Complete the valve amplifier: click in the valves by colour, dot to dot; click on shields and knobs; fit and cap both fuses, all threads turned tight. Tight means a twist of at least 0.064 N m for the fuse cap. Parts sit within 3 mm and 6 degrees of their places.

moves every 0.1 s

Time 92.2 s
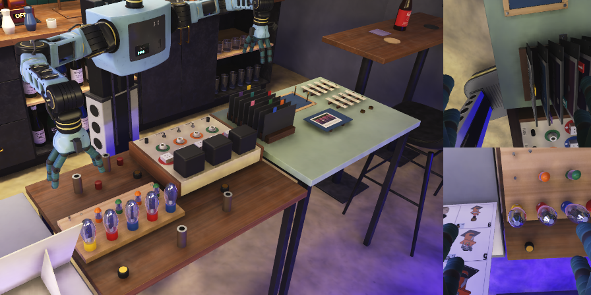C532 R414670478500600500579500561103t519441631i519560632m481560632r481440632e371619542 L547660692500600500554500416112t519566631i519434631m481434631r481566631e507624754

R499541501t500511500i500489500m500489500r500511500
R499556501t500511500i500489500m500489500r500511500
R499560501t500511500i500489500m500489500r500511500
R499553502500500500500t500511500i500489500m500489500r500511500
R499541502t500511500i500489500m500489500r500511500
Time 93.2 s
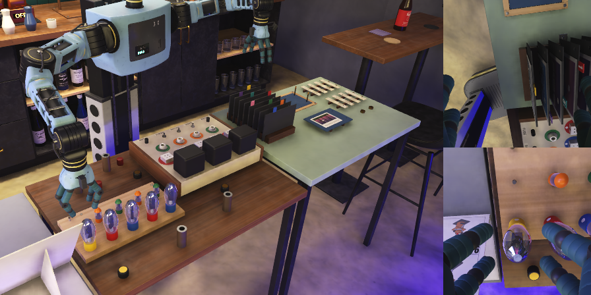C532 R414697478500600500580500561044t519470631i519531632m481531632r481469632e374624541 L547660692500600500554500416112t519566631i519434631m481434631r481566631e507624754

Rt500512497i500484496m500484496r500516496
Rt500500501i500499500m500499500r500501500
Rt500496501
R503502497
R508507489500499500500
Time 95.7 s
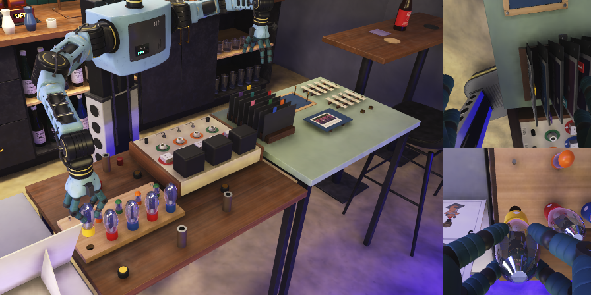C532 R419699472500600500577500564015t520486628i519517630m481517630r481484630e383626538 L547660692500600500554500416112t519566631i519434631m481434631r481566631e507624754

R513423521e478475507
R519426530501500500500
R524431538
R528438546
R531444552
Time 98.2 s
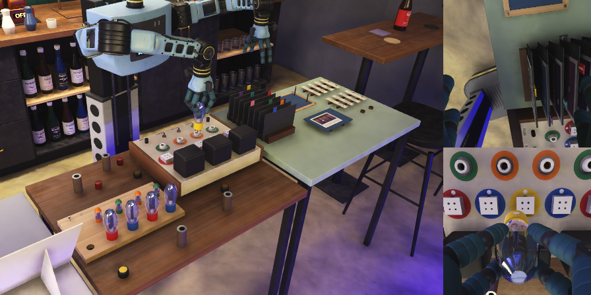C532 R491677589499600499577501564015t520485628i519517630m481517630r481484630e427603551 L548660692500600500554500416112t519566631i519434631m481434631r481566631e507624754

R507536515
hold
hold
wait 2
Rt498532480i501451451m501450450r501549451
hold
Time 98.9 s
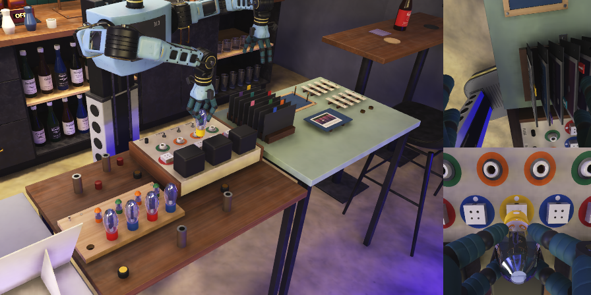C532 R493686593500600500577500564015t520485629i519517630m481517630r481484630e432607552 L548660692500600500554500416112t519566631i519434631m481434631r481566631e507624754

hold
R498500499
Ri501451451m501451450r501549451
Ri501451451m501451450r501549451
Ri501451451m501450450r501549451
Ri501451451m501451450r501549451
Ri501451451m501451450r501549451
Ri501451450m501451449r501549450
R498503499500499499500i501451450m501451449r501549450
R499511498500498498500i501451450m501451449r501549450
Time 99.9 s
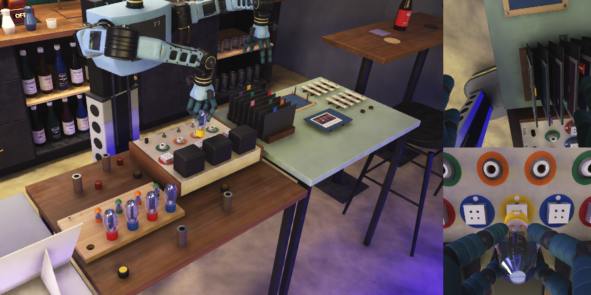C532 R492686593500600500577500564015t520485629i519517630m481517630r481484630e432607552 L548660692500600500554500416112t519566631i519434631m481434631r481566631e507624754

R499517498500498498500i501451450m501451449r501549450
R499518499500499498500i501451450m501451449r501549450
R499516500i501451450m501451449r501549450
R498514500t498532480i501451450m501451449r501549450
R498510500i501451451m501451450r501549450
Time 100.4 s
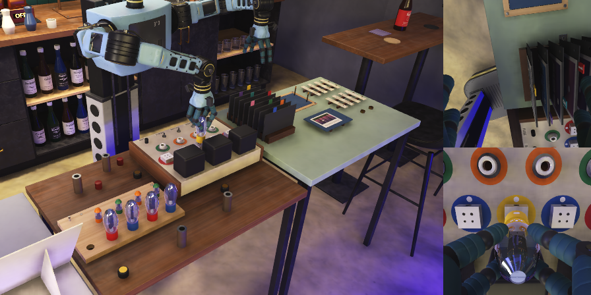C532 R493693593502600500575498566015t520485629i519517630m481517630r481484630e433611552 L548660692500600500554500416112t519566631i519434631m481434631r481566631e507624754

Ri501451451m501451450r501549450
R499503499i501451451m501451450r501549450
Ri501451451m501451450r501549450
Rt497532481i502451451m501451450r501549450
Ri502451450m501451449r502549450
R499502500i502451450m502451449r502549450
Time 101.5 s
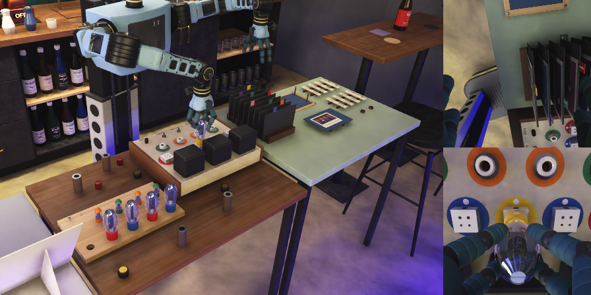C532 R493696593502600500575498566015t520485629i519516630m481517630r481484630e433612552 L547660692500600500554500416112t519566631i519434631m481434631r481566631e508624754

Re504503502
hold
hold
R499505499500500500500
R499499499
R499497499
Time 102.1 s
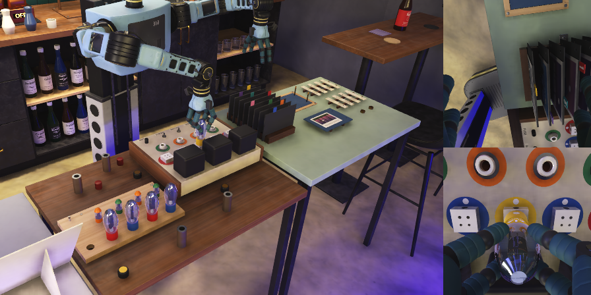C532 R492696593503600500575498566015t520486628i519517630m481517630r481484630e433612552 L547660692500600500554500416112t519566631i519434631m481434631r481566631e508624754

hold
hold
R498498500
hold
hold
Rt499519490i500468481m500468481r500532481
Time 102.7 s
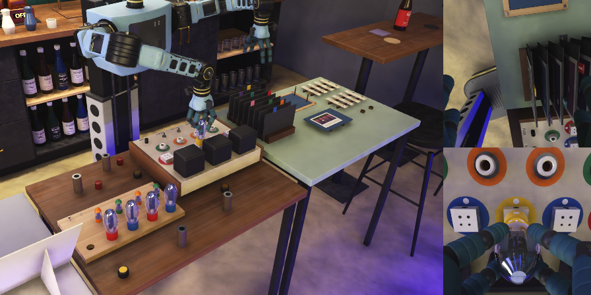C532 R493696593503600500575498566015t520486628i519517630m481517630r481484630e433611552 L548660692500600500554500416112t519566631i519434631m481434631r481566631e507624754

R498499500t500499500i500500499m500499500r500500501
Rt500498500i500502500m500502500r500498500
R498500500t500496500i500503500m500504500r500496500
Rt499492501i500507500m500508500r500492500
R499498500t499489502i500509500m500509500r500491500
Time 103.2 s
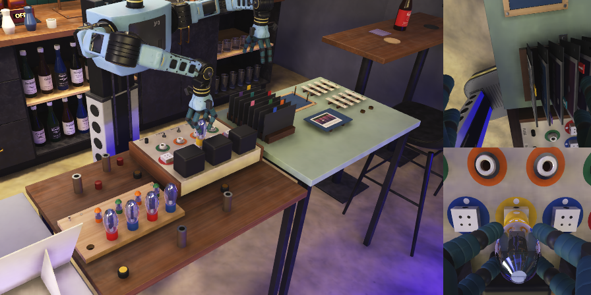C532 R492696593503600500575498566028t520478629i519523630m481524631r481477631e433611552 L548660692500600500554500416112t519566631i519434631m481434631r481566631e507624754

R499489500t498491502i500508500m500508500r500492500
R498476498t499496501i500504500m500503500r500496500
R493460491500498500500e484482496
R487450482500496500500e473478492
R478453466500492500500e460483486
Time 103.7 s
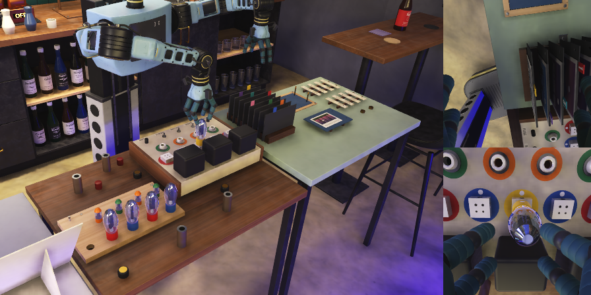C532 R490682589503600500573497568040t519472631i519529630m481529631r481472631e428606550 L548660692500600500554500416112t519566631i519434631m481434631r481566631e507624754

R469464451500487501500e450493481
R463480440500484501500e445503480
R459492435500481501500e443510482
R458502434499480501500e444514486
R458508434499480501500e447517490
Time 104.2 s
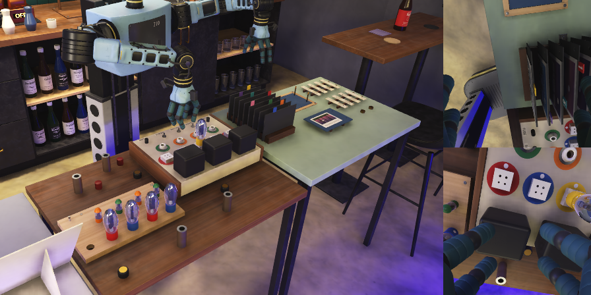C532 R476676563503600501554497584040t519472631i519529630m481528631r481472631e405607541 L547660692500600500554500416112t519566631i519434631m481434631r481566631e507624754

R458513434499480501500e452518494
R459516434499480502500
R459519434499480502500
R459521435499480501500
R459522436498480501500
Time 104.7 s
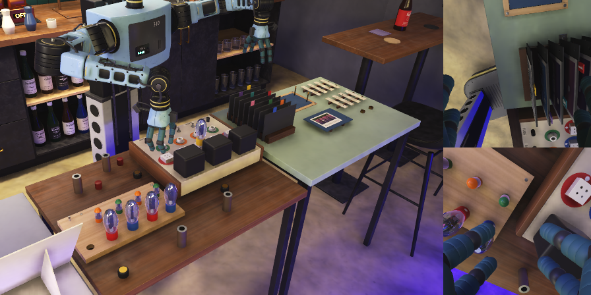C532 R461683535502600502528498596040t519472631i519529630m481528631r481472631e386615539 L547660692500600500554500416112t519566631i519434631m481434631r481566631e507624754

R459523436498480501500
R459524436498480501500e482511503
R459525436498480501500e489507502
R460525437498482501500
R461524439498484501500
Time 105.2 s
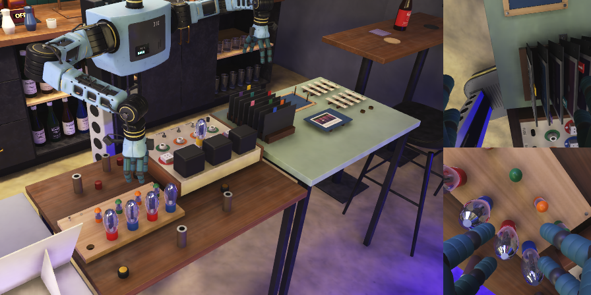C532 R446693507501600501500499600040t519472631i519529630m481528631r481472631e378620540 L547660692500600500554500416112t519566631i519434631m481434631r481566631e507624754

R466520447499488501500
R472515457
R482509473498496500500
hold
hold
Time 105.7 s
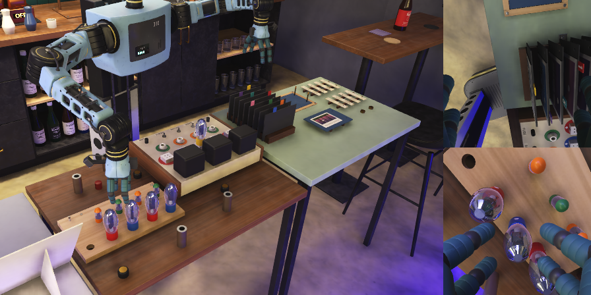C532 R438698493501600500491500600040t519472631i519529630m481528631r481472631e380623539 L547660692500600500554500416112t519566631i519434631m481434631r481566631e507624754

hold
hold
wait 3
R500499502
hold
hold
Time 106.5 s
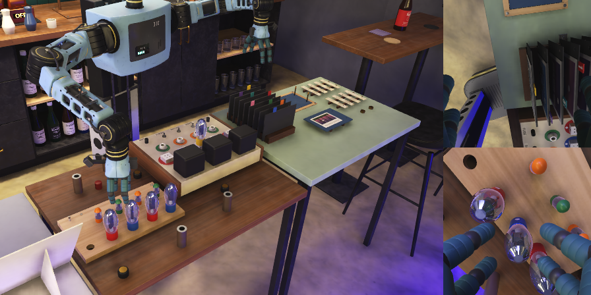C532 R438698493500600500491500600040t519472631i519529630m481528631r481472631e379623539 L547660692500600500554500416112t519566631i519434631m481434631r481566631e507624754

hold
R509505502500498500500
R518511503500496500500
R522523503500494500500
R519532502500493500500
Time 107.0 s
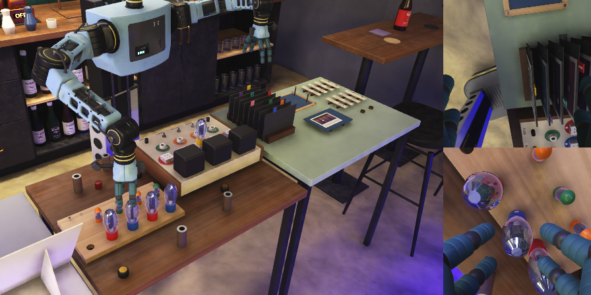C532 R443703494500600500486500599040t519472631i519529630m481528631r481472631e384623538 L547660692500600500554500416112t519566631i519434631m481434631r481566631e507624754

R512534502500494500500
R505530501
R501519501
R499509501
hold
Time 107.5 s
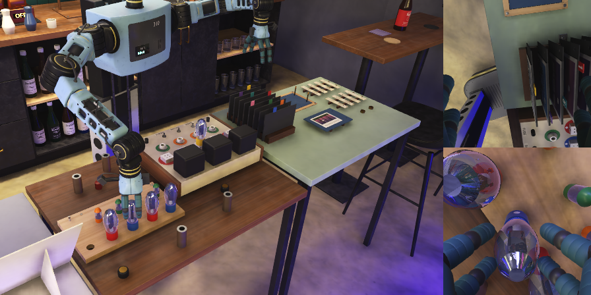C532 R446713494500600500482500598040t519472631i519529630m481528631r481472631e390627538 L547660692500600500554500416112t519566631i519434631m481434631r481566631e507624754

hold
hold
R499500501t500511500i500489500m500488500r500511500
hold
R499501500t500511500i500489500m500488500r500511500
Rt499501500i500492500m500496500r500507500
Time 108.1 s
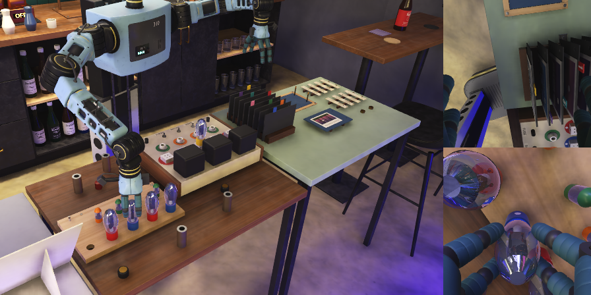C532 R445713494500600500482500598023t519481631i519521631m481520632r481480631e390627538 L547660692500600500554500416112t519566631i519434631m481434631r481566631e507624754

Rt499515493i500477490m500476489r500523490
R499498501t499530482i500457470m500456468r500542470
R499489501t500540471i500449451m500448449r500551451
R498476501t500536475i500451456m500450454r500548456
R493459503500502500500t499530482i500455465m500455464r500544466
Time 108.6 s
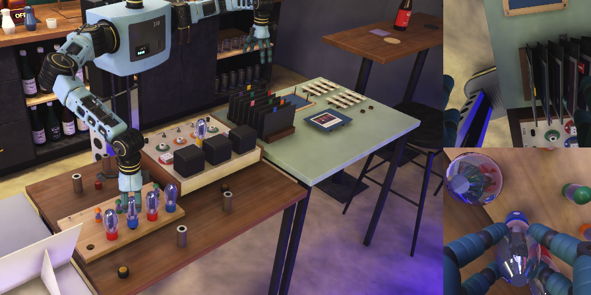C532 R446710494500600500482500598016t520485628i519518630m481517630r481484630e389626538 L548660692500600500554500416112t519566631i519434631m481434631r481566631e507624754

R487446507500504500500t498525487i500460472m500459471r500539473
R488439518500508500500t498528483i500456465m500455464r500543466
R493437529500513500500t498532480i500452459m500452458r500546460
R502442542501517501500t498535476i500450452m500450451r500549453
R511449551501520501500
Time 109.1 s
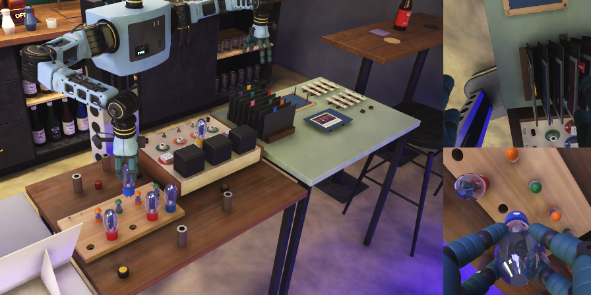C532 R443684505501600500498500600016t520485628i519518630m481517630r481484630e376621540 L547660692500600500554500416112t519566631i519434631m481434631r481566631e507624754

R520458558501522501500
R525466562501523501500e503490500
R529473565501523500500e510488498
R531479567501523500500e517484497
R533486568501523500500
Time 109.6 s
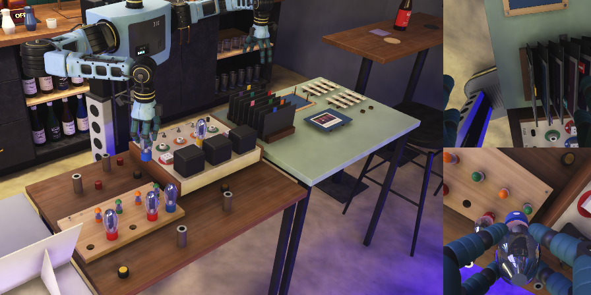C532 R453672531500600499531501595016t520485628i519518630m481517630r481484630e376617540 L547660692500600500554500416112t519566631i519434631m481434631r481566631e508624754

R534491568501523500500
R535496567501522500500
R536502567502522500500
R536509566502523500500e549485498
R536516566502523499500e553487501
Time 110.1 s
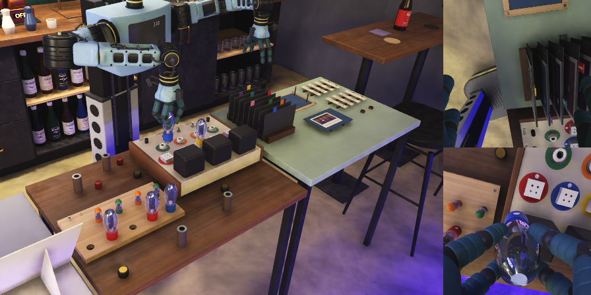C532 R466671557499600499557501582016t520485628i519518630m481517630r481484630e392611539 L548660692500600500554500416112t519566631i519434631m481434631r481566631e508624754

R533525563501521499500e555491504
R530532558501518499500
R523536545501513499500
R515534532501509499500
R507524519
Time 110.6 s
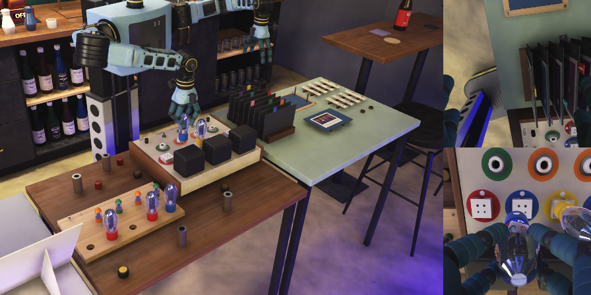C532 R478685580499600499576501565016t520485628i519518630m481517630r481484630e413610542 L548660692500600500554500416112t519566631i519434631m481434631r481566631e507624754

R502513509
Rt498534477i500450451
R499501501t498530482i501453459m501453459r501546461
Rt498526487i501458468m501457468r501541470
Rt498524488i501459471m501459470r501539472
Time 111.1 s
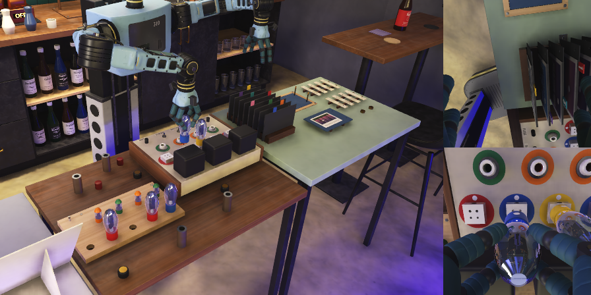C532 R478687581500600500576500565017t520484629i519518630m481517630r481483630e415611543 L548660692500600500554500416112t519566631i519434631m481434631r481566631e507624754

R498504500501499499500i501459471m501459470r501539472
R497510500501498497500
R497515500500498497500
R498517500
R498515500
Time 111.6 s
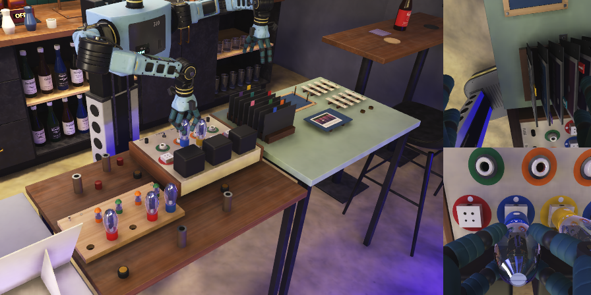C532 R478692581503600500575498566017t520484629i519518630m481517630r481483630e415613542 L547660692500600500554500416112t519566631i519434631m481434631r481566631e507624754

R499513501
R499509500
hold
Rt498529484i501456464m501455464r501544466
Rt498532481i501453457m501452457r501547459
Rt498535477i501450451m501450451r501549453
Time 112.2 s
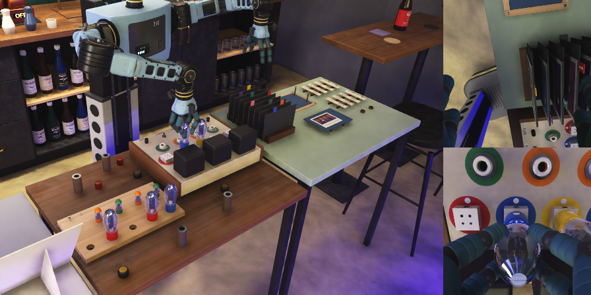C532 R478695581503600500575498566017t520484629i519517630m481517630r481483630e415615542 L547660692500600500554500416112t519566631i519434631m481434631r481566631e507624754

Ri501451451
Ri501451451m501450451
R498506501m501450451r501549453e503501501
R498510501e502501500
R499514500e503503500
R499515500
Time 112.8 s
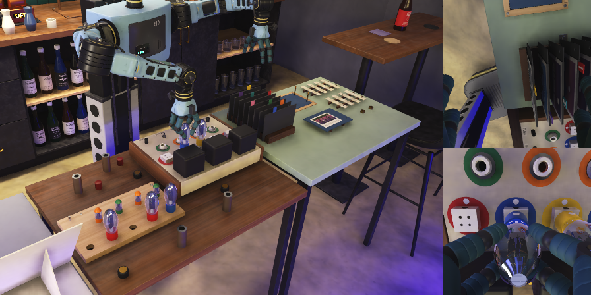C532 R478696581503600500575498566016t520485629i519517630m481517630r481484630e416615542 L547660692500600500554500416112t519566631i519434631m481434631r481566631e507624754

R498514500t499535475i500451453m500450452
hold
hold
R499504501
R499499501
R499498501
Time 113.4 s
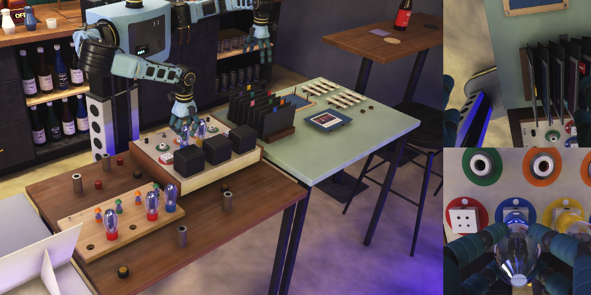C532 R478697581503600500575498566016t521485628i519517630m481517630r481484630e416615542 L547660692500600500554500416112t519566631i519434631m481434631r481566631e508624754

hold
R498498501
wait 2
R499499501t498528483i500457468m500457467r500542468
Rt499510496i500483493m500482493r500517493
R499500501t500499500i500501500m500501500r500499500
Rt500497500i500503500m500503500r500497500
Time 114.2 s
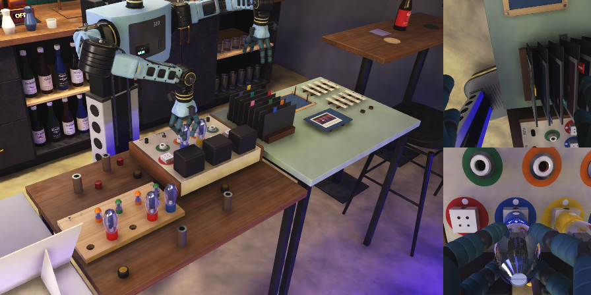C532 R478697581503600500575498566018t521484628i519518630m481518630r481482630e416615542 L548660692500600500554500416112t519566631i519434631m481434631r481566631e507624754

Rt500496500i500504500m500505500r500496500
R498498500t499491501i500508500m500509500r500492500
R498489500t499489502i500509500m500510500r500491500
R497476499500501500500t498492502i500506501m500506500r500492501
R491461496500504500500t498497502i500502501r500497501
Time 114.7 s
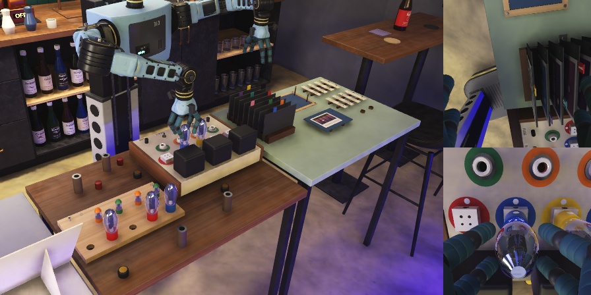C532 R478694581503600500575498566039t520472630i519528630m481528631r481472630e415614542 L548660692500600500554500416112t519566631i519434631m481434631r481566631e507624754

R484452489500508500500t499500501e473481498
R480461470500513500500e463487496
R481477448500517501500r500501500e460497495
R485497432500521502500e466507495
R489510426500522502500e475512496
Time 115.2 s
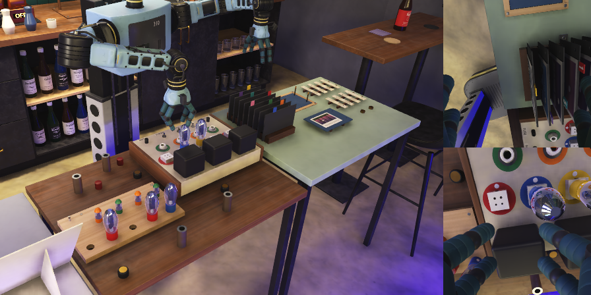C532 R472680566503600500586498550040t519472631i519528631m481529631r481472631e401610540 L547660692500600500554500416112t519566631i519434631m481434631r481566631e507624754

R492520425500523502500e485512497
R493525426500523502500
R494530429500522501500
R494533433499521501500
R495533444499516500500
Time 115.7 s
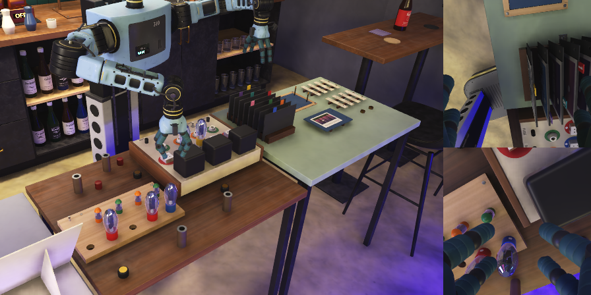C532 R472689539500600501597500523040t519472631i519528631m481529631r481472631e397616538 L548660692500600500554500416112t519566631i519434631m481434631r481566631e507624754

R495529457499511500500
R497520474
hold
hold
hold
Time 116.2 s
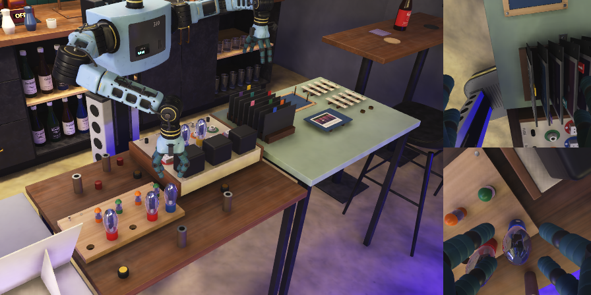C532 R471698525500600501599500511040t519472631i519528631m481529631r481472631e399620538 L547660692500600500554500416112t519566631i519434631m481434631r481566631e507624754

hold
hold
hold
R499505490500502500500
R500511481500504500500
R500523478499507500500
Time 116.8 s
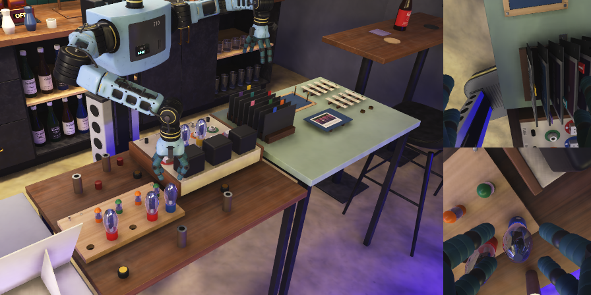C532 R471700522500600501600500509040t519472631i519528631m481529631r481472631e400621538 L547660692500600500554500416112t519566631i519434631m481434631r481566631e507624754

R501532481499508500500e517511501
R500534488499507500500
R499530494
R499520498
hold
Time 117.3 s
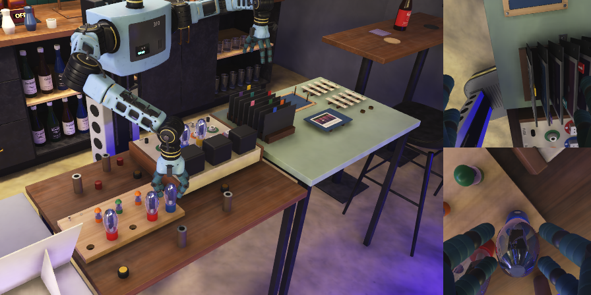C532 R472713517499600500600501501040t519472631i519528631m481529631r481472631e405626538 L548660692500600500554500416112t519566631i519434631m481434631r481566631e507624754

hold
hold
hold
R499500501t500512500i500488500m500489501r500512500
hold
R499501501t500513500i500487500m500488500r500512500
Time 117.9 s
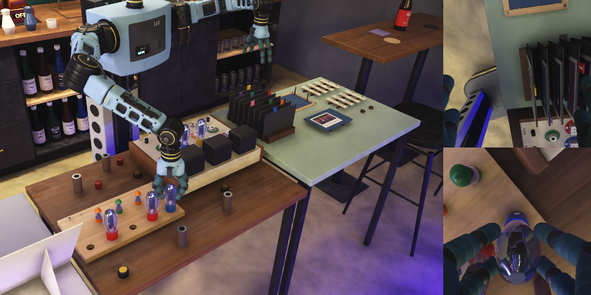C532 R472714517500600500600500501025t519480632i519521632m481522632r481479631e406626538 L547660692500600500554500416112t519566631i519434631m481434631r481566631e507624754

Rt500501499i500498499m500498499r500501499
Rt500517492i500474487m500474488r500525488
R499498500t500532481i500454467m500454468r500545468
R499488500t500540470i500447448m500447449r500553449
R500475500t499538472i500448449m500448450
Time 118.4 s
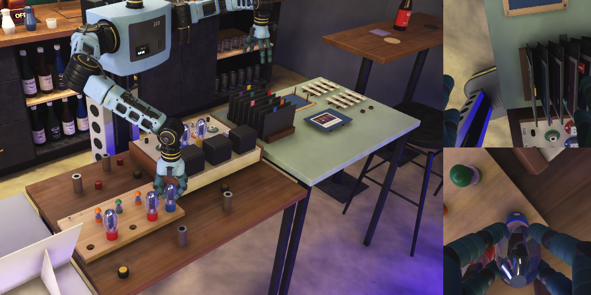C532 R472713517500600500600500501016t520485629i519517630m481518630r481483630e405626538 L548660692500600500554500416112t519566631i519434631m481434631r481566631e507624754

R508457501500499500500t498536474m500449451r500551451
R517444502500498500500
R526436509500495500500e514476504
R531434517500492500500e519473506
R534436527500490500500
